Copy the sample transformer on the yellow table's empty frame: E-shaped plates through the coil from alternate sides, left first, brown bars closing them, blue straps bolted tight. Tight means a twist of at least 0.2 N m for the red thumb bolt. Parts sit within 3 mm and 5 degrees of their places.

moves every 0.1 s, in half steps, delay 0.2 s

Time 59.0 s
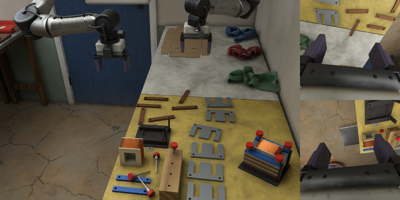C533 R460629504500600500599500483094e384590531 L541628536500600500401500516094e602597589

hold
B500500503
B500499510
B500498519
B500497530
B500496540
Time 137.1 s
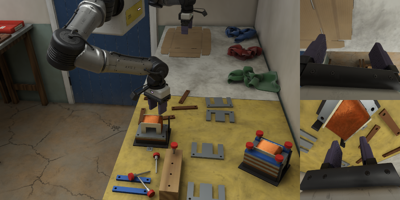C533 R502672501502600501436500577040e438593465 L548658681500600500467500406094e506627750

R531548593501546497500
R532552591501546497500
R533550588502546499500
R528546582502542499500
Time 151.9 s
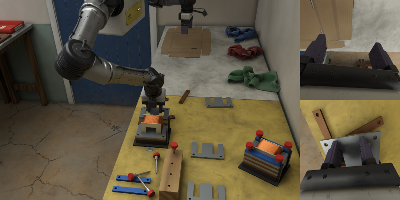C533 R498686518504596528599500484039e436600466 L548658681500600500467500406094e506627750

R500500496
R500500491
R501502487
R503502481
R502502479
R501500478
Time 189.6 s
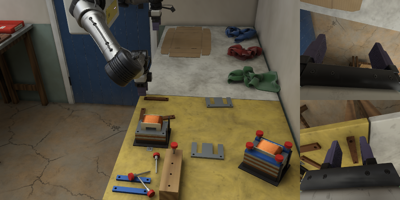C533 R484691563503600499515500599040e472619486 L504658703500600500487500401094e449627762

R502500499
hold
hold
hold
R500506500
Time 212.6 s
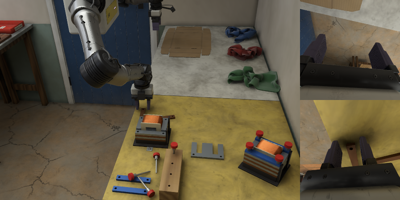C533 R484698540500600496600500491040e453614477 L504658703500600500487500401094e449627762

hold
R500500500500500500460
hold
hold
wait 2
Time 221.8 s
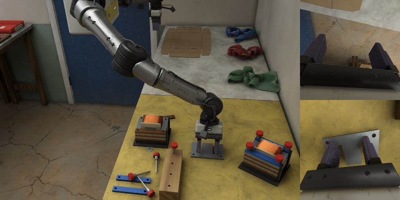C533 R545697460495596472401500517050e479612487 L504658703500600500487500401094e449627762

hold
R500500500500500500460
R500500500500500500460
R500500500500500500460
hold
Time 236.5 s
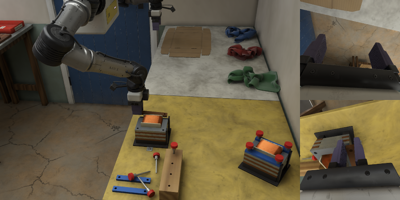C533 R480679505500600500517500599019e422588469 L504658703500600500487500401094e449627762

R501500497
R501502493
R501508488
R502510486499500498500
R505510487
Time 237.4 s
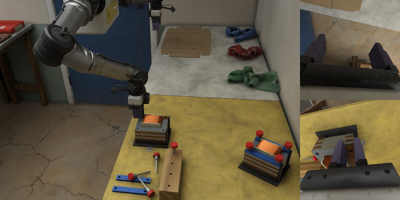C533 R481681501500600500517500599019e422589469 L504658703500600500487500401094e449627762

R501500497500500500510
R502500499498502501509
hold
R502500499500500500500
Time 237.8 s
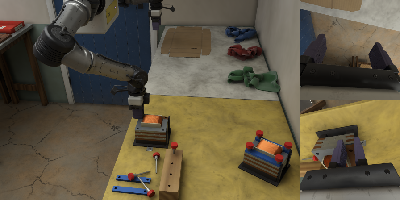C533 R481682501500600500516500599019e422589469 L504658703500600500487500401094e449627762

hold
hold
hold
hold
R496496500
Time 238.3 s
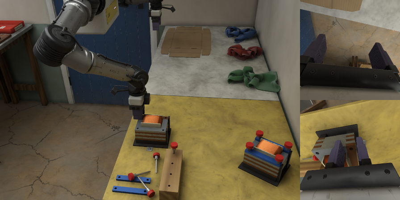C533 R481682501500600500516500599028e422589469 L504658703500600500487500401094e449627762

R489490500
R482482499
R477478493500498500509
R480478476500492500500
R485482452500486500500e457486506 Le500502500
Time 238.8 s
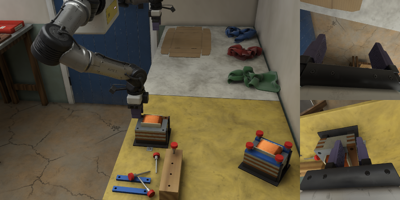C533 R479679501500600500516500599028e418586469 L504658703500600500487500401094e449627762

R490486425500480500500
R495488406500474500500
R494490395500472500500
R495492388500470500500
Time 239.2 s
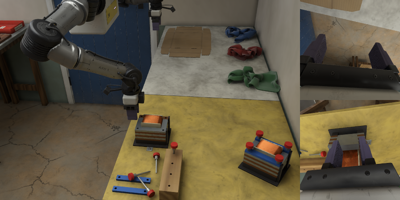C533 R476675489500600500505500600037e410583470 L504658703500600500487500401094e449627762

R495500388500468500500
R497508392500468500500
R496522394498468501500
R496534394498468501500
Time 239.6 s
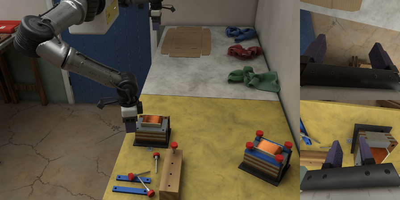C533 R475675467500600501483499599037e408582471 L504658703500600500487500401094e449627762

R495542397497470499500
R496544399499470498500
R496540408500472500500
R498534422498476501500
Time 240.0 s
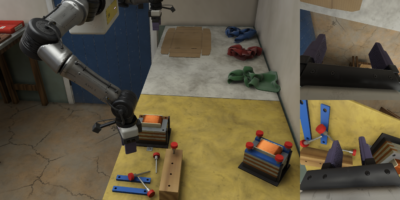C533 R474682445500600500462500593037e416585469 L504658703500600500487500401094e449627762

R499524445498482501500
R500516467498488501500
R500508485
hold
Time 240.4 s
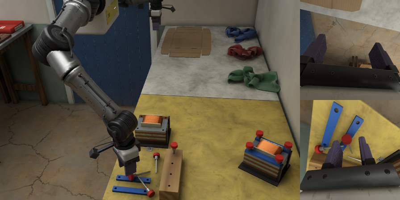C533 R473688431500600501449500586037e423590469 L504658703500600500487500401094e449627762

hold
hold
R500506500
R497512499
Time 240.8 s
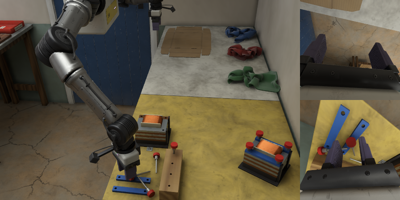C533 R473688429500600500447500585037e424590469 L504658703500600500487500401094e449627762

R498522501
R498528501
R500530500
R500526500
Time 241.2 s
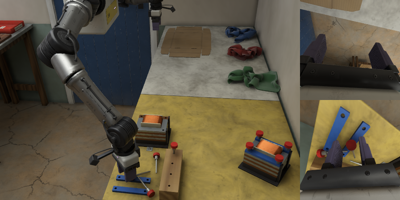C533 R473692429500600500447500585037e426592469 L504658703500600500487500401094e449627762

R500518500
R500512500
R500506500
hold
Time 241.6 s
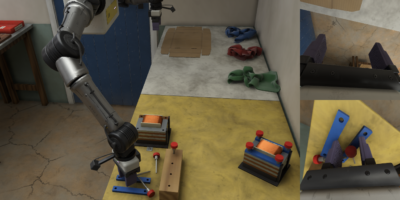C533 R473696429500600500448500585037e428594469 L504658703500600500487500401094e449627762

R500500500
R500500500500500500463
hold
hold
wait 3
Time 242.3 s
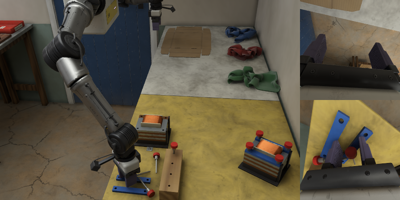C533 R473697429500600500448500585031e428594469 L504658703500600500487500401094e449627762

hold
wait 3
R500494500
R500488500500498500500
R502478505502488499500
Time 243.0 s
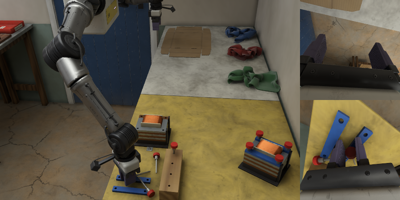C533 R473697429500600500448500585023e428594469 L504658703500600500487500401094e449627762

R508470512501478497500
R514470520503462497500
R518478529505446496500
R524492538507428497500
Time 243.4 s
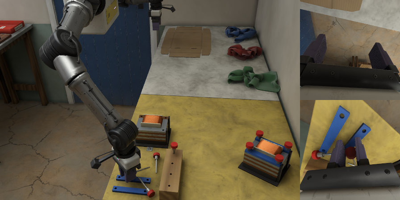C533 R474692431501600500438500579023e425591469 L504658703500600500487500401094e449627762

R524506544509418496500
R524522544509420496500
R521532537507430497500
R514538527505448498500e535514500
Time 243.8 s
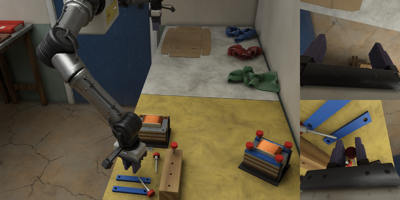C533 R478691439502600507407499538023e426592469 L504658703500600500487500401094e449627762

R510534517504464498500e531514501
R508522507502480499500
R500514504500490500514
hold
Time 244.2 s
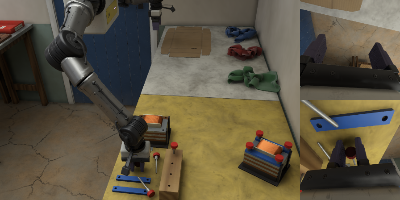C533 R482698444501599510400500504023e432595469 L504658703500600500487500401094e449627762

R498502501500500500500
hold
hold
hold
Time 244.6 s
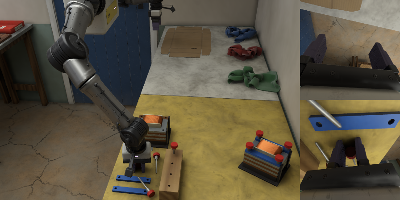C533 R481699444500599511400500502031e432595469 L504658703500600500487500401094e449627762

hold
hold
hold
R500492500
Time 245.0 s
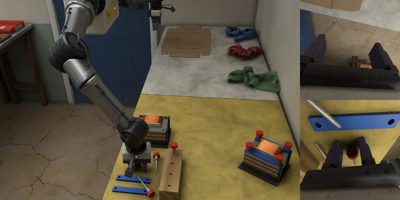C533 R481699444500599511400500502037e432595469 L504658703500600500487500401094e449627762

R499484498
R500472496500504500500
R501462493500508500540
R505458482498520501540
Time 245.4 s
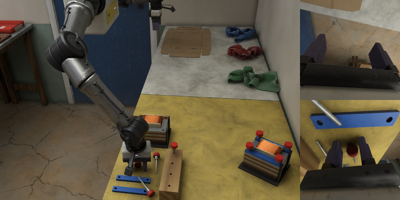C533 R481696444500599510400500503037e430594469 L504658703500600500487500401094e449627762

R505462467496534502540
R507468448495552502540
R511472436493568503540
R512482429493578503536
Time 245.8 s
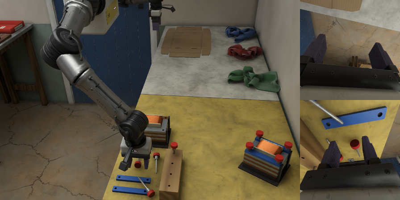C533 R482688438502600508403499526058e428592469 L504658703500600500487500401094e449627762

R513490431493578503500
R509502441494568505500
R506508455494556505500
R504512474495538502500
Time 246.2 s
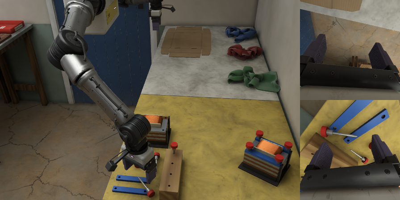C533 R484686424501600502430499572094e434594469 L504658703500600500487500401094e449627762

R501510487496522502500
R500506496
R499502498500502500500
hold
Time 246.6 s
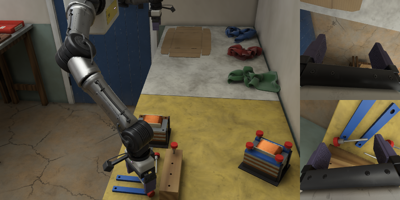C533 R485688420500600500445500584094e438597469 L504658703500600500487500401094e449627762

hold
R500504500500500500500
R500510500
R501518502
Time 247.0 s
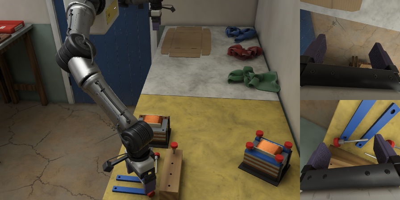C533 R485688420500600500445500584094e438597470 L504658703500600500487500401094e449627762

R501524502500502500500
R500526500
R500524500e520510504
R500518500
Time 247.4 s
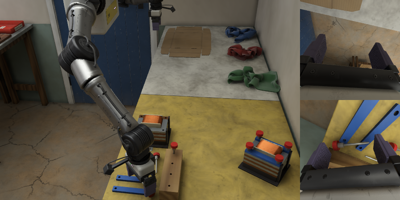C533 R485693420500600500446500584094e440600470 L504658703500600500487500401094e449627762

R502510499
R499506498
hold
hold
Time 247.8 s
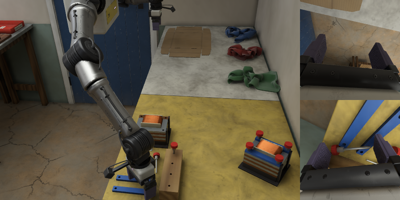C533 R485695420500600500446500584094e443601471 L504658703500600500487500401094e449627762

R500500500500500500460
R500500500500500500460
R500500500500500500460
hold
R500500500500500500460
R500500500500500500490
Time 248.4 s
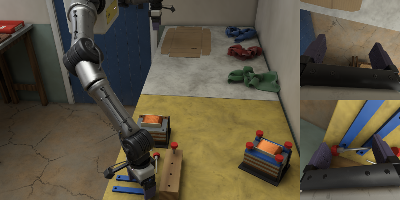C533 R485695420500600500446500584085e443601471 L504658703500600500487500401094e449627762

R500500500500500500490
R500500500500500500490
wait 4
R500494500
R500486500
R500470500
R499456498499502498500
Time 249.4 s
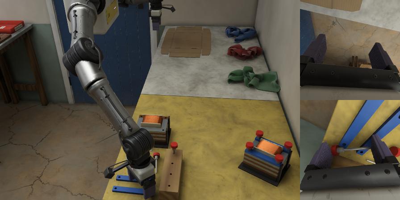C533 R485694420500600500446500584084e442600471 L504658703500600500487500401094e449627762

R499440498497506499500
R500430500497508499500
R502424505497510499500
R508428512497510497500
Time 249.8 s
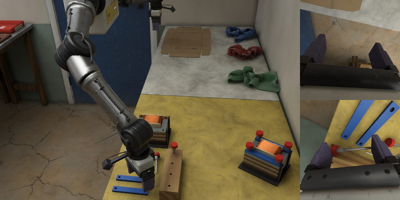C533 R485683420501600498449502586084e434593469 L504658703500600500487500401094e449627762

R518440529497510497500
R529458550497512497500
R541478571497512499500
R549492588497512499500
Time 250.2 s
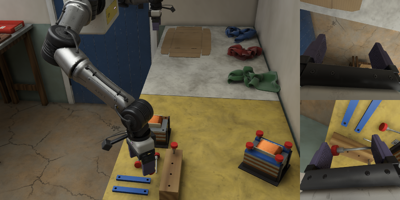C533 R488670426502600495456505590084e426588468 L504658703500600500487500401094e449627762

R552500595495512498500
R553500597495512498500
R553500597497512497500
R554500596497514497500
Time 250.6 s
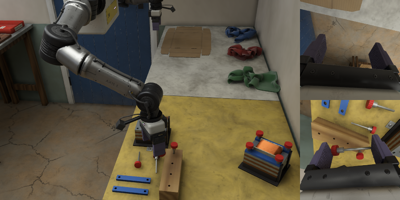C533 R499669445503600491464509593084e426588468 L504658703500600500487500401094e449627762

R554500596495514498500
R554500596496512500500
R553500597497512499500e558502502
R552504595497512497500e562506507
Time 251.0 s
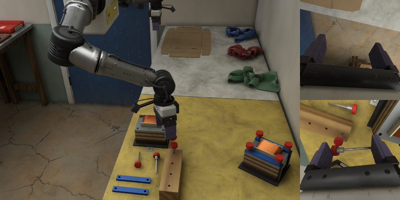C533 R510669464503599487473513595084e434590469 L504658703500600500487500401094e449627762

R550510585495512498500e563510509
R541528576496512500500
R534542561497512499500
R528558551497512499500
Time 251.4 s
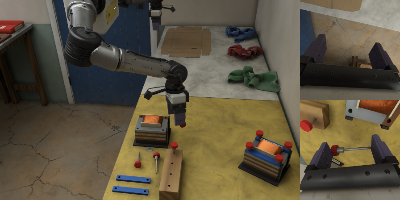C533 R520672482503599484482516597084e447592470 L504658703500600500487500401094e449627762

R523568540495510498500
R519574537495508498500
R516570530497508499500
R513562525497508499500
